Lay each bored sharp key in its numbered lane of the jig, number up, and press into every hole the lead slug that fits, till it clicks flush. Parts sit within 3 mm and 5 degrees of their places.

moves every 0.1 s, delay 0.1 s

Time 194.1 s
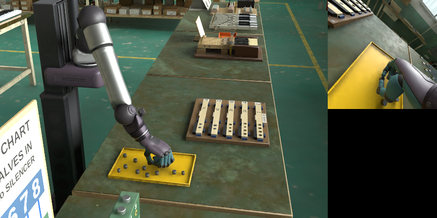C525 R496702551500600500598500478003t518533606i519558608m506544572r490540564l479539558e437581599

R499497501t500506498i501493497m500500497r500500497l501501497
R499490501t500505498m500500497
R501480502t500504498i501494497m500500497r500500497l500500498
R509469509t500502499i501496498m500500497r500500497l500500498
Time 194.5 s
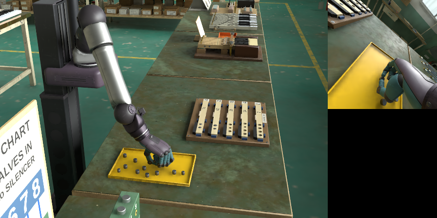C525 R496699551500600500598500478002t518533606i518558608m507544568r491540561l479540555e437579600

R518464518m500500497r499501498
R531472531l500501499
R540484539m500501500r499502500l500501500
R547494545m500500501
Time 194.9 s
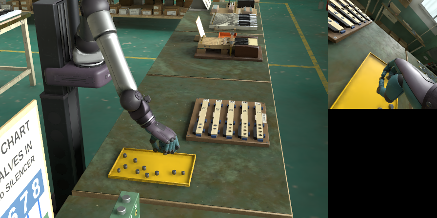C525 R503690558500600500598500478002t518533606i519558608m507544565r490541559l479540553e440572605

R549498547
R549499548
R549499548
R548499548e532498518
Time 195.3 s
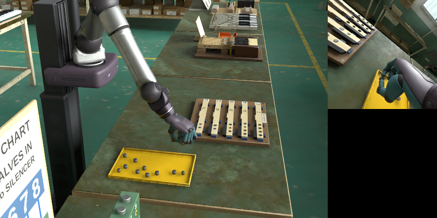C525 R519690573500600500598500478002t518533606i519558608m507544566r490542559l479541553e447569610

R549499548e535499521
R548499548m500500499r500500499
R549499548i501495497l500500499
R549499547
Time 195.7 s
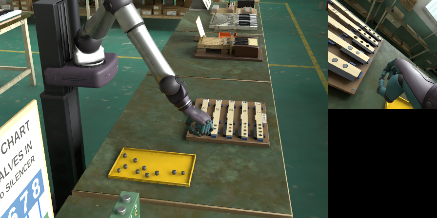C525 R536690589500600500598500478002t518533606i519558608m507544566r490542559l479541553e458569616

R549499547t500503498m500501499r500501499
R549499547
R548499547r500501499
R546500544m500500499l500501499
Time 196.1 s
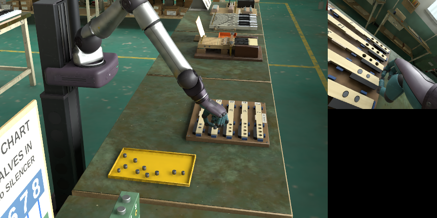C525 R552690605500600500598500478003t518534606i519558608m507545565r490542558l478541552e472569628

R541503540
R529508528
R517512517
R506510506
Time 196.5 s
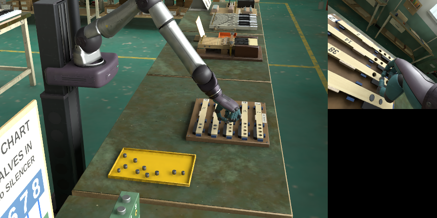C525 R566692618500600500598500478003t518534606i519558608m507545564r490543557l478542552e485573644

hold
hold
hold
hold
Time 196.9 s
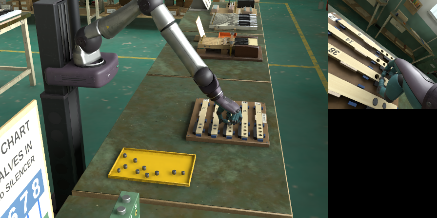C525 R566694618500600500598500478003t518534606i519558608m507545564r490543557l478542552e486575643

hold
hold
R499500499
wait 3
R501499504
R503499508
R504499511
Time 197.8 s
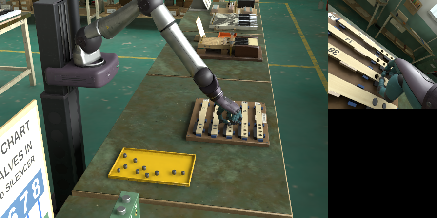C525 R566694618500600500598500478003t518534606i519558608m507545564r490543557l478542552e486575643

R504499509
R502500506
R500501503
R499503501
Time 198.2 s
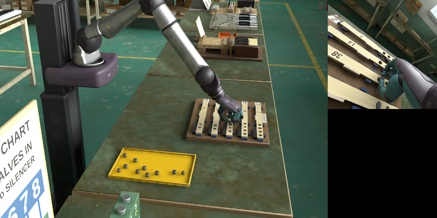C525 R568694621500600500598500478003t518534606i519558608m507545564r490543557l478542552e487575646

R499504500
R499505499
R499505500
hold
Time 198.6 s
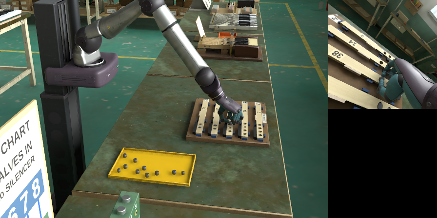C525 R568695622500600500598500478003t518534606i519558608m507545564r490543557l478542552e487576645

hold
hold
Rt499502499
Rt500501500i500498499
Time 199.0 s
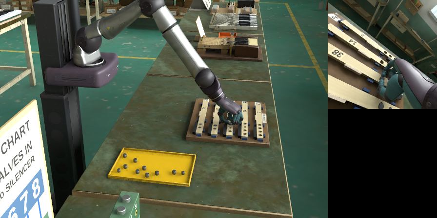C525 R568696622500600500598500478003t518534606i519558608m507545564r490543557l478542552e487576644

Rt500499500i500501500
Rt500496501i500503500
Rt500494501i500505500
Rt500492501i499510500m500499505r500500503l501498503
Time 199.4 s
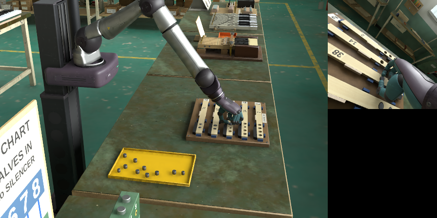C525 R568696622500600500598500478006t518531607i519560608m507545564r490543557l478542552e487576644

Rt499496499m500499507r500498506l500499503
Ri499504500m500499507r500499504l501498505
Rt499501499m500500505r500501503l500500503
Rt500501500m500500503r500500502l500500503
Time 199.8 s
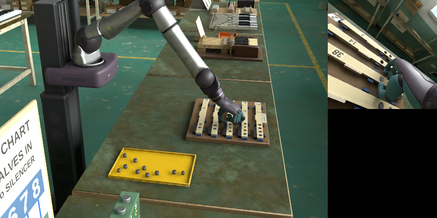C525 R568696622500600500598500478015t517526606i518568608m507543572r490542562l478540556e487577644

R499497500m500500502l500500502
R498489498r500500502
R495482495500501500500r500500502
R487480482500505500500l501500501e494486507
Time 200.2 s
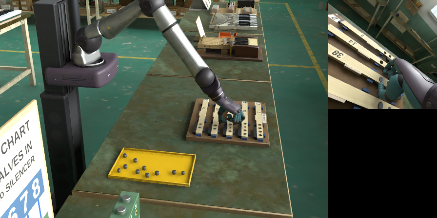C525 R568695621500600500598500478014t517527606i518568608m507543574r490542564l478540558e487576645

R478484468500508500500r500499501e489487496
R469491453500512500500e485490483
R464496446500513500500l500499501e482493475
R461499444500514500500e482496473
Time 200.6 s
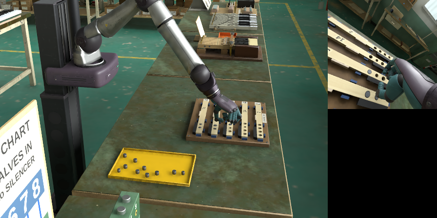C525 R561690610500600500595500469014t517527606i518568608m507543574r490541566l479540559e484571644

R461500444500514500500
R462499444500515500500
R462499444500515500500
R462499444500515500500
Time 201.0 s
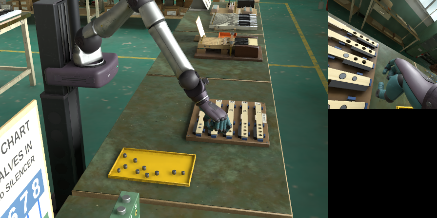C525 R549690591500600500588500453014t517527606i518568608m507543574r490541566l479539560e477570635

R462499444500514500500
R462500444500514500500
R462500444500514500500
R462500444500515500500
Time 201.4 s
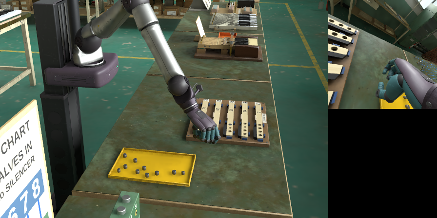C525 R535690570500600500578500437014t517527606i518568608m507543574r490541566l479539560e473571627

R462499444499515500500e502511491
R462499444499515500500e504514492
R463501446499514500500e505517490
R467510453500512500500
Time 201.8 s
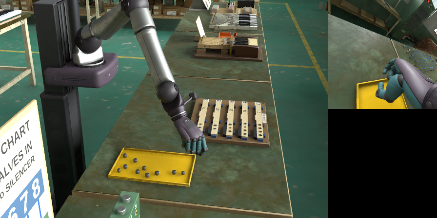C525 R524690553500600500568500426014t517527606i518568608m507543574r490541566l479539560e473574625

R474520463500510500500
R484526478
R492524490
R497515498
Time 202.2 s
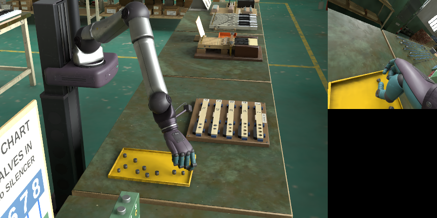C525 R516696540500600501559501420014t517527606i518568608m507543574r490541566l479539560e474581619

hold
hold
R500499501
hold
hold
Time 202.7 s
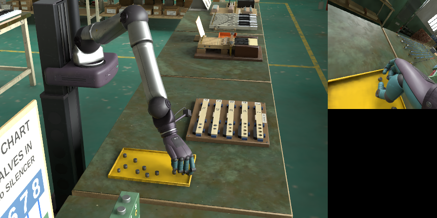C525 R516699540500600500559500419014t517527606i518567608m507543574r490541566l479539560e473584617

R500504501t500505500i500495500
R500507500
R500508500i500494500
Ri501494500
Rt500501500i501494500
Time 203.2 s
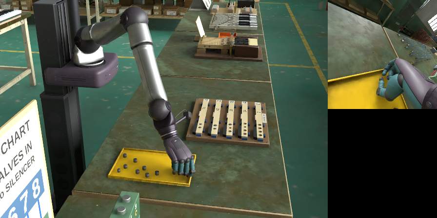C525 R516702540500600500559500419006t517532607i518561608m507543574r490541566l479539560e473586616

Rt500502500i501494500
Rt500503500i500494500
Rt500504500i500494500
Rt500500499i500498498
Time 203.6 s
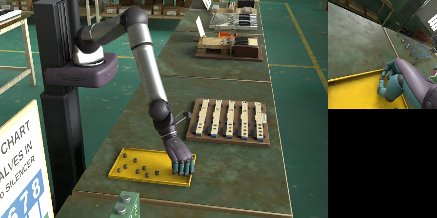C525 R516702540500600500559500419001t517533607i518555609m507543574r490541566l479539560e473586616

Rt501503497i501497496m500500499r500500499l500501498
Rt501505496i501495495m500500497r500500497l501500497
Rl501501497
Rt500505498i501493497m500500497r500500497l501501497
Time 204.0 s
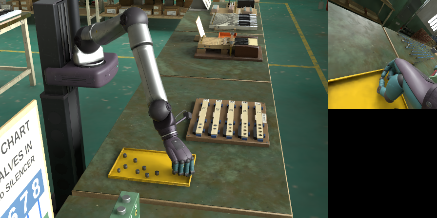C525 R516702540500600500559500419000t518534606i519556608m507543571r490541563l479539557e473586616

R499497501m500500497r500500497
R499489501m500500497l500500498
R500480503m500500497r500500497l500500498
R506469511500498500500
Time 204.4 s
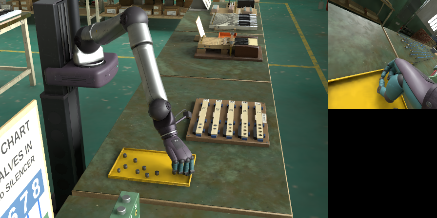C525 R516700540500600500559500419000t517534606i519555608m507543568r490541561l479540555e473585616

R514465522500495500500m500500497r500501497l500501498
R524472536500492500500
R532484548500490500500
R537495555500488500500m500501498r499501498l500501498e505485520
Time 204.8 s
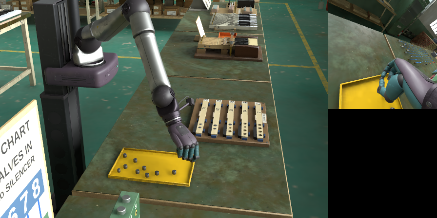C525 R521690547500600500564500423000t517534606i519555608m507543565r490542558l479541552e474578623

R538498557500487500500e506488518
R538499557500487500500e507491517
R538499557500487500500e508492517
R539500557500487500500e510495518
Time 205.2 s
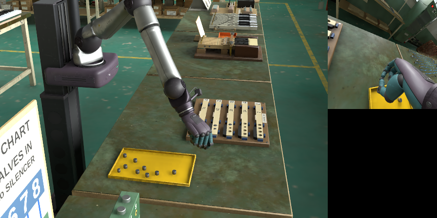C525 R536690569500600500576500435001t517534606i519555608m507544563r490542556l478542551e476572630

R539499557500487500500e512497520
R538499557500487500500e514499523
R538499557500487500500e516500526
R538499557500487499500e518502528
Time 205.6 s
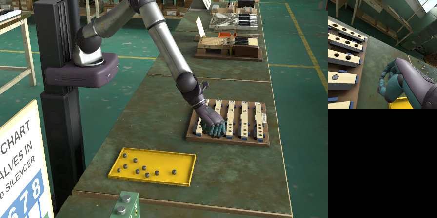C525 R547690585500600500584500445001t517534606i519555608m507544563r490542556l478542551e479571635

R538500556501487499500e519504530
R536501553501488499500e518506529
R532503548500489500500e517509526
R523508535500492500500e512510514
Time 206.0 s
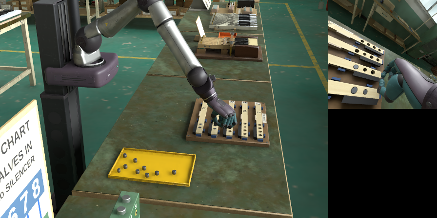C525 R560690604500600500591500458001t517534606i519555608m507544563r490542556l478542551e485572645

R514512521e508511503
R505511508
hold
hold
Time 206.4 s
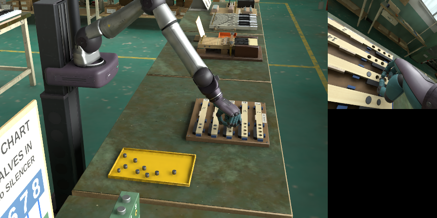C525 R565694612500600500593500463001t517534606i519555608m507544563r490542556l478542551e488575648

hold
R501499504
R503499507
R505500509
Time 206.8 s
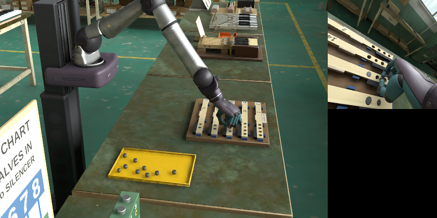C525 R565694612500600500593500463001t517534606i519555608m507544563r490542556l478542551e488575648

R504500507
R502501504
R500501502
R499503500
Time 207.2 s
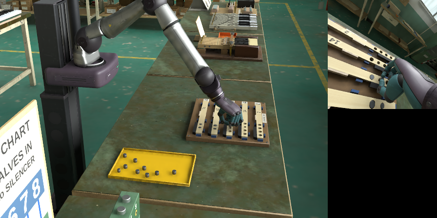C525 R567694614500600500593500463001t517534606i519555608m507544563r490542556l478542551e489576651

R499504500
R498505499i502492495m500501499r500501500
R499505500
hold
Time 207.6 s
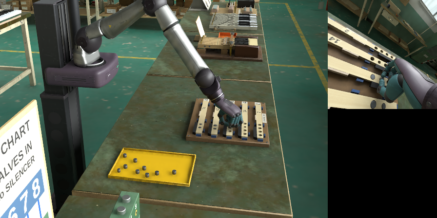C525 R567695614500600500593500463001t517534606i519555608m507545563r490543556l478542551e490577650

hold
R499502501
hold
hold
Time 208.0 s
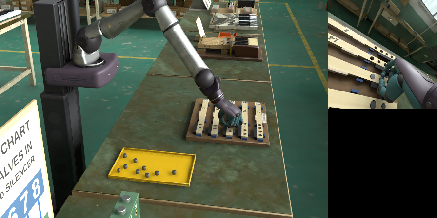C525 R567696614500600500593500463001t517534606i520555608m507545562r490543556l478542551e489577649

R499494501
R499489503
R501486511
R502489519
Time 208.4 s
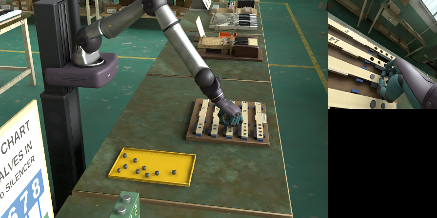C525 R567693615500600500593500463001t517534606i520555608m507545562r490543556l478542551e489576651

R504494527
R505497530
R505498532
R504499532
